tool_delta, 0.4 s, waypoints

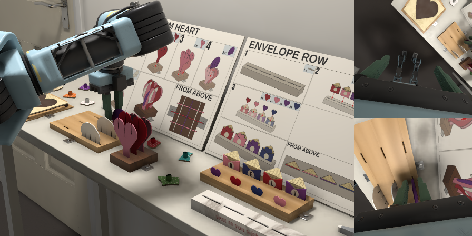R -175 551 1390, 0 100 -1, 73 0 68, 23. L -518 271 1397, 0 100 0, 95 0 -30, 110. Base. Camera 1400, 0 38 93, 100 1 0

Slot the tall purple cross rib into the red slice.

R499500502500500500489 L500500500 B500500500
